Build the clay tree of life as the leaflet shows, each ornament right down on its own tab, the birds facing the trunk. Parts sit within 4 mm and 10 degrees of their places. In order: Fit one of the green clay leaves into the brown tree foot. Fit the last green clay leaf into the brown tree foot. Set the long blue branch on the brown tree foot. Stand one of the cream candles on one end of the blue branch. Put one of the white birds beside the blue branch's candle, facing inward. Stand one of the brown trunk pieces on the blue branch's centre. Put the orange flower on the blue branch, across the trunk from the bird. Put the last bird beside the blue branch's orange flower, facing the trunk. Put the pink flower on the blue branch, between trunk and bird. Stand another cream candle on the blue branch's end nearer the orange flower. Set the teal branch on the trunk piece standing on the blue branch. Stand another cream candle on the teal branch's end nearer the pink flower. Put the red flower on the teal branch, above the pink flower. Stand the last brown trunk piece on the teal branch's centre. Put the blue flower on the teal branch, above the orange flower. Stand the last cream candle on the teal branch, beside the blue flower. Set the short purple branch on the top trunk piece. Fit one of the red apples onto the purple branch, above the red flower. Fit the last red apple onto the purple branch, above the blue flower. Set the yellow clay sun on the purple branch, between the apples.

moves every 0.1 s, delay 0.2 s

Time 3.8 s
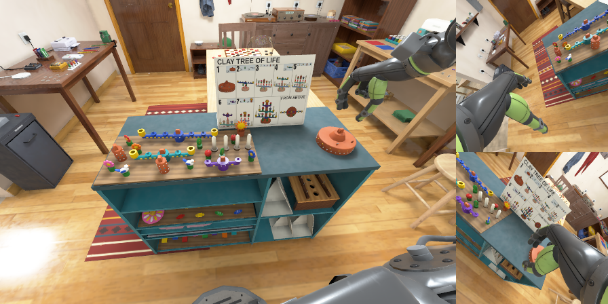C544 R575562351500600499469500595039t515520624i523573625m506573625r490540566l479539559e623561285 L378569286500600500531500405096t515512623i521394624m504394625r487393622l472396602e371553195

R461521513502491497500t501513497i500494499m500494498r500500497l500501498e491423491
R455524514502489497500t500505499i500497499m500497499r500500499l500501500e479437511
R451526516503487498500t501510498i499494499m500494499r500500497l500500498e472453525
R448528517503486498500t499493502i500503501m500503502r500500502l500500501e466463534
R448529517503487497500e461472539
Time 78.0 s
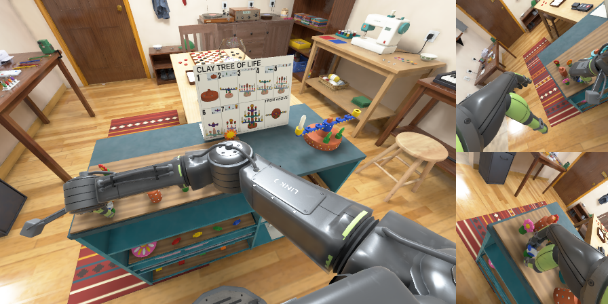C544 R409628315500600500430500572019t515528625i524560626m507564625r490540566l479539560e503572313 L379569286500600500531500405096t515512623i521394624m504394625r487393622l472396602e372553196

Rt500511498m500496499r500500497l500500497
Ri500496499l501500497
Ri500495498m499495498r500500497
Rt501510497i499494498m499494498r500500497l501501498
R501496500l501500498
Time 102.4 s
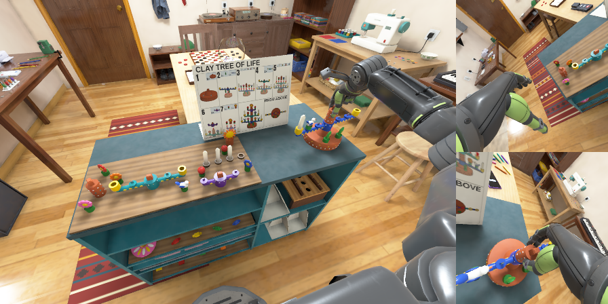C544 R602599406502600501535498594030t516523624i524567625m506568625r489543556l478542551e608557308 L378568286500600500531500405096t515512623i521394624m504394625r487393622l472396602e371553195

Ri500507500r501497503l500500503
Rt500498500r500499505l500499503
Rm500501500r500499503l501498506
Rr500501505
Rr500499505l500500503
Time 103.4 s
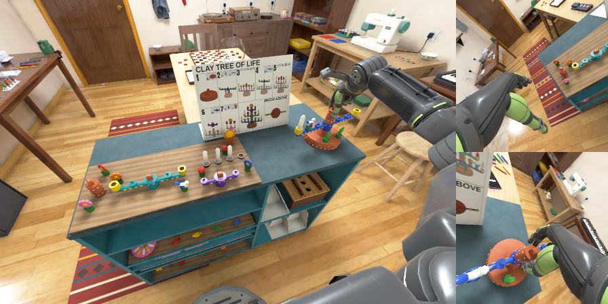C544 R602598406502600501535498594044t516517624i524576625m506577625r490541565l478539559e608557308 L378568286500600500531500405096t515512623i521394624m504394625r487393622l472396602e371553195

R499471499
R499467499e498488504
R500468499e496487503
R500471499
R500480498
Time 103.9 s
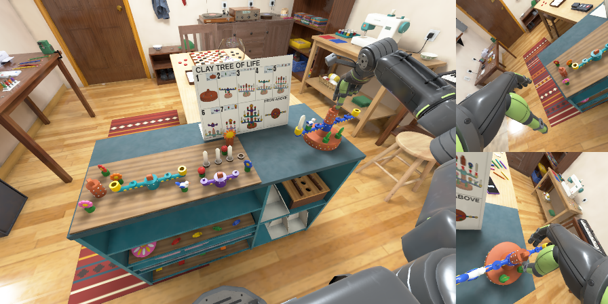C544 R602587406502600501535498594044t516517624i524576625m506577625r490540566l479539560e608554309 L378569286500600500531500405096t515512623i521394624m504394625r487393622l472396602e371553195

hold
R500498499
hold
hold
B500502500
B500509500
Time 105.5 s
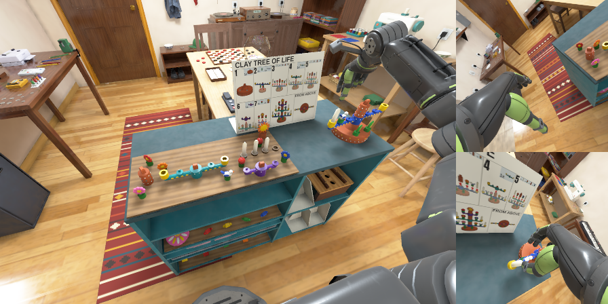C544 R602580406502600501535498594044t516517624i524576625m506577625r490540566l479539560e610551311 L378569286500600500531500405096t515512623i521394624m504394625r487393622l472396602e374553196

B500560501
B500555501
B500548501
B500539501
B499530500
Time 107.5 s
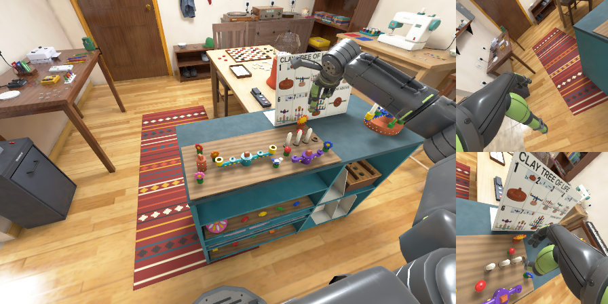C544 R568589396502600501536498593038t515521624i524573625m506574626r490540566l478539560e605555312 L378569286500600500531500405096t515512623i521394624m504394625r487393622l472396602e371553195

R439516482
R438516482
R439516481
R438516481e462508521
R440515482e461506519
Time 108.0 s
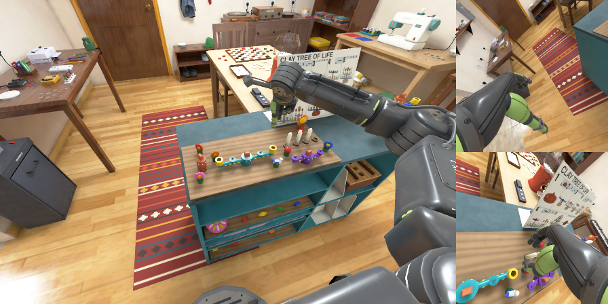C544 R538598386501600501537499593040t515520624i524574626m506574626r490540566l478539560e594557320 L378569286500600500531500405096t515512623i521394624m504394625r487393622l472396602e371553195

R439515481500501501500e455508518
R441516481e454508515
R443515482
R450514484
R459512487
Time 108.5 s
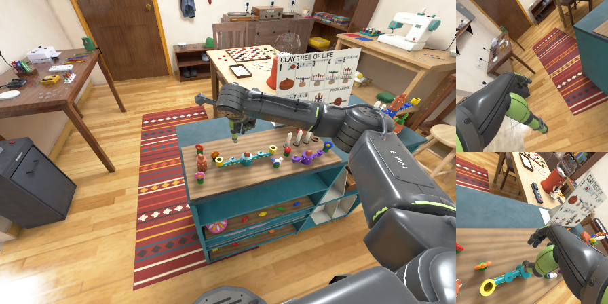C544 R505607376501600500538499593040t515520624i524574626m506574626r490540566l478539560e572561330 L378569286500600500531500405096t515512623i521394624m504394625r487393622l472396602e371553195

R471512491
R480511493
R491506496
R498501498
hold
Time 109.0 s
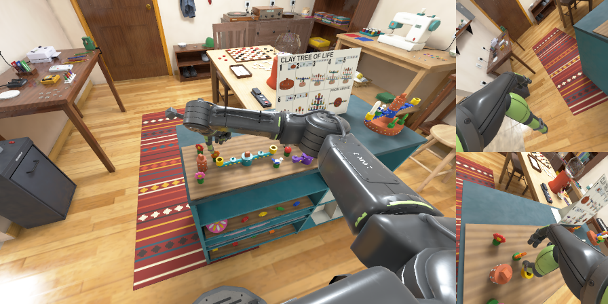C544 R487614370501600500537500593040t515520624i524574626m506574626r490540566l478539560e554566332 L379569286500600500531500405096t515512623i521394624m504394625r487393622l472396602e372553195

hold
hold
hold
R502499500
R503499501
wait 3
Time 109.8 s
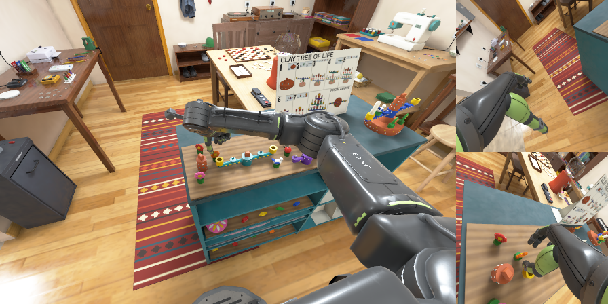C544 R487614371500600500537500593040t515520624i524574626m506574626r490540566l478539560e553567332 L378569286500600500531500405096t515512623i521394624m504394625r487393622l472396602e372553195

R500510500500499500500t500502500i500498499m500498499r500500499l501500499
R499520500500498500500t500508499i500495499m500495498r500500498l501500498
R499524500t500503500i500498500m500498499r500500499l500500499e500509498
R501522501t500509499i500496500m500496499r500500498l500500499e500508498
R501521500t500497501i500501500m500501501r500500501l500500501e500508498
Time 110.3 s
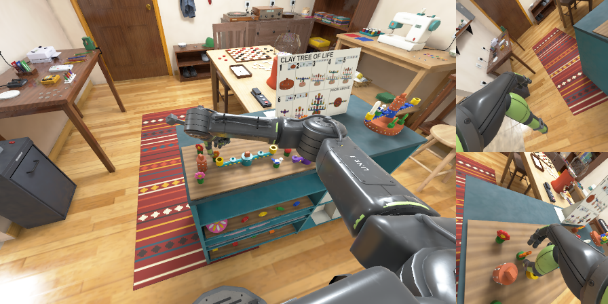C544 R487620371501600500536500593032t515524624i524571625m506571624r490540565l479539559e553569331 L378569286500600500531500405096t515512623i521394624m504394625r487393622l472396602e372553195

R501518499
R501510499
R501503500
hold
hold
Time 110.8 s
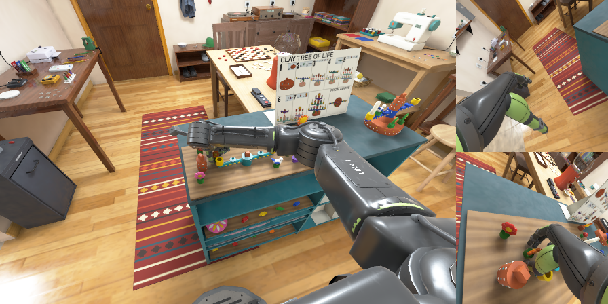C544 R487629371500600500536500593035t515522624i524571625m506572625r490540566l479539560e553573331 L378569286500600500531500405096t515512623i521394624m504394625r487393622l472396602e372553195

hold
R501499498t500505500i500496500m500495500
hold
R501499499500501501500t500505500m500495500
Rt500504500i500496500m500495500
R501499499500500500500t500504500m500495500
Rt500504500i500496500m500495500
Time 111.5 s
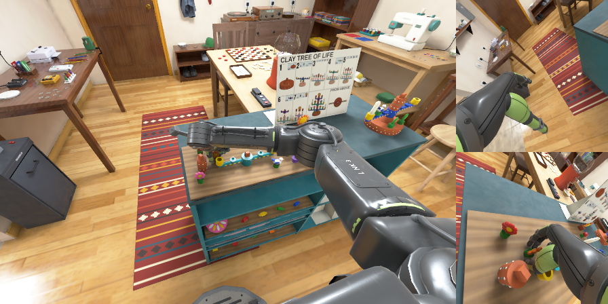C544 R487629371500600500536500593026t515526624i524568625m506567625r490540566l479539560e553573330 L378569286500600500531500405096t515512623i521394624m504394625r487393622l472396602e372553195

Rt500504500i500496500m500495500
Rt499499500m500500499
Ri500496500m500500499
Ri500496500
Rt500505499i499500500m500499500
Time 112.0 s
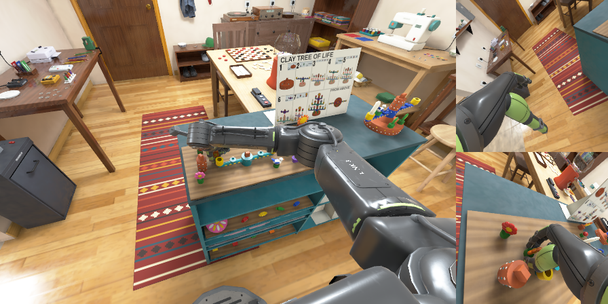C544 R487629371500600500536500593018t515529625i524562625m507562626r490540566l479539560e553573330 L378569286500600500531500405096t515512623i521394624m504394625r487393622l472396602e372553195

Rt501510498i499499499m500496499r500500498l500500499
Rt501510498r500500497l501500497
Ri500497499
Rt501510497i500495499m499495498r500500497l501501497
Rt501511497m499494498r500500497l501500497
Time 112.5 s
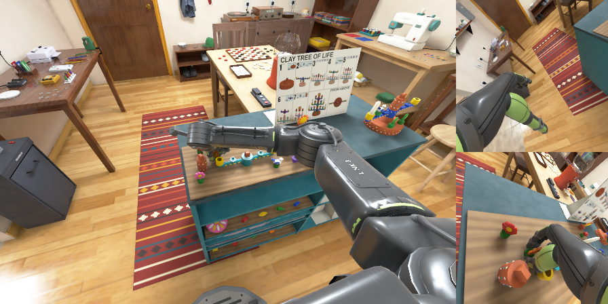C544 R487629371500600500536500593017t515530624i523562625m507563625r490540564l479539558e553573330 L378569286500600500531500405096t515512623i521394624m504394625r487393622l472396602e372553195

Ri499495498l500500498
Rr500500497l500500498
Rl500500498
hold
Rr500501498l500501498
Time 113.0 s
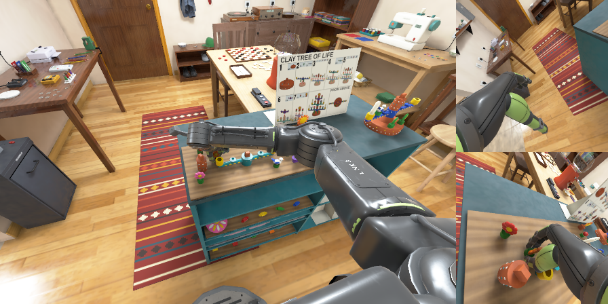C544 R487629371500600500536500593016t515531624i524561625m506562625r490540560l479539554e553573330 L378569286500600500531500405096t515512623i521394624m504394625r487393622l472396602e372553195

R501496500
R501482499
R501466499m500494497r499501499l500501499
R501456499
R501453499
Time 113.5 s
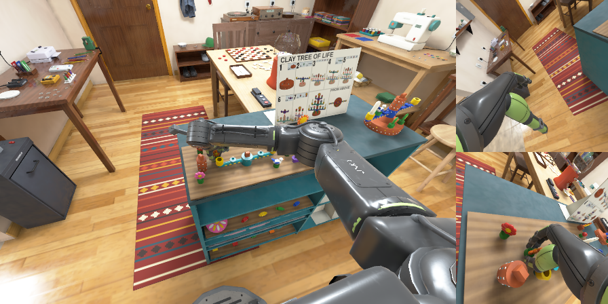C544 R486626371500600500536500593016t515531624i523561625m506562625r490541557l479541552e553572331 L378569286500600500531500405096t515512623i521394624m504394625r487393622l472396602e372553195

R501457499m500494498r500501499e500478503
R501466499e500481502
R502480499e500489501
hold
hold
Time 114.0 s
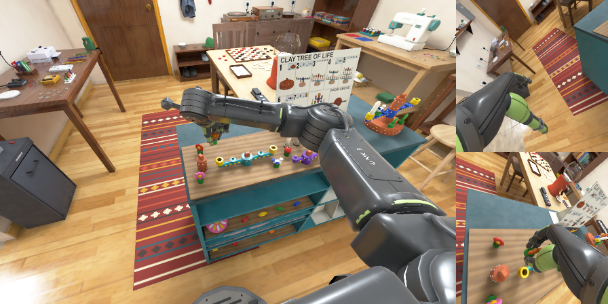C544 R486604371500600500536500593016t515531624i523561625m506562625r490542556l478541551e553561333 L378569286500600500531500405096t515512623i521394624m504394625r487393622l472396602e372553195

hold
B500498500
B500492500
B500483500
B500473500
Rt499510497i499496499r500501499 B500464500
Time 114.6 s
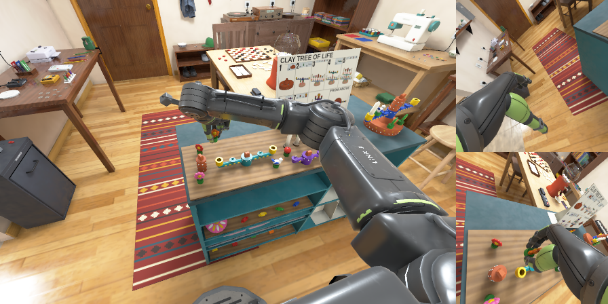C544 R487602371500600500536500593016t515531624i523561625m506562625r490542556l478541551e554560333 L379569286500600500531500405096t515512623i521394624m504394625r487393622l472396602e373553196

B500456500
B500450499
B500444499
B501439500
B501435500
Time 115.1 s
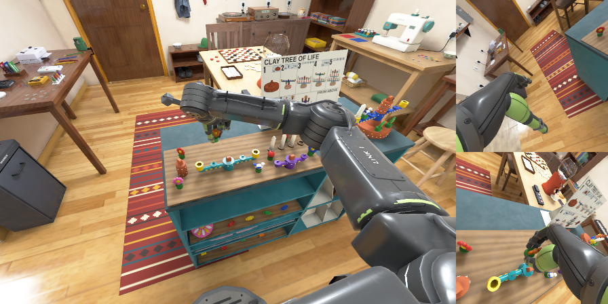C544 R487603371500600500536500593016t515531624i523561625m506562625r490543556l478541551e554561333 L379569286500600500531500405096t515512623i521394624m504394625r487393622l472396602e372553196

R501499500 B500432499
B500431499
B500431500
B500431500
B500434500
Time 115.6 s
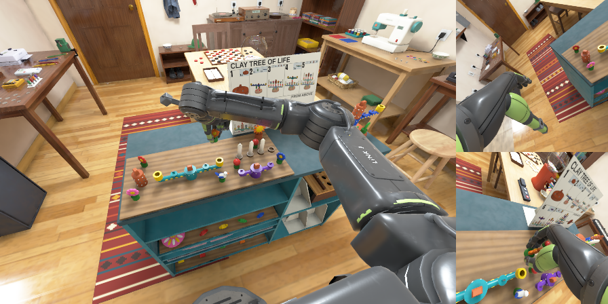C544 R487603371500600500536500593016t515531624i523561625m506562625r490543556l478541551e556560334 L379569286500600500531500405096t515512623i521394624m504394625r487393622l472396602e375553196

B501437499
B501441499
B500447500
B500455500
B500462500
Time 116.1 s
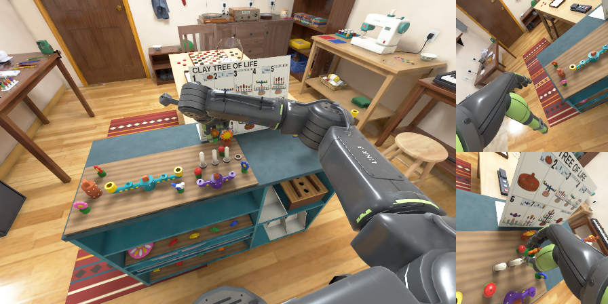C544 R486603371500600500536500593016t515531624i523561625m506562625r490543556l478541551e552560332 L378569286500600500531500405096t515512623i521394624m504394625r487393622l472396602e371553195

B500470500
B500479500
B500488499
hold
hold
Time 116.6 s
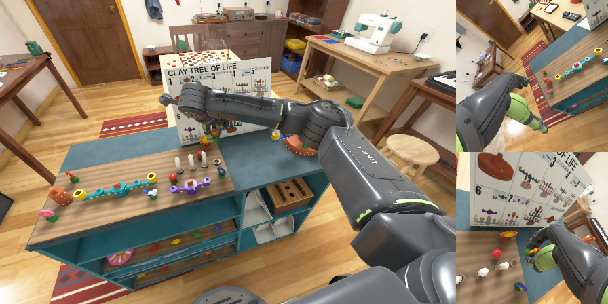C544 R486603370500600500536500593016t515531624i523561625m506562625r490543556l478541551e552560332 L378569285500600500531500405096t515512623i521394624m504394625r487393622l472396602e371553195

hold
hold
hold
hold
hold
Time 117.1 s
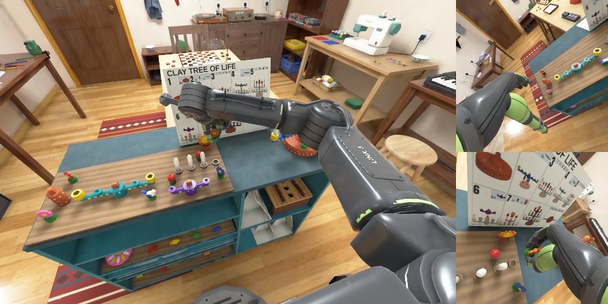C544 R486602371500600500536500593016t515531624i523561625m506562625r490543556l478541551e553560333 L378569286500600500531500405096t515512623i521394624m504394625r487393622l472396602e372553195

hold
R505480500
R512463502e509475501
R532461508t501511497m500492497e526470499 Le500500500
R550472513t501510497i500496499m500493497e542481495
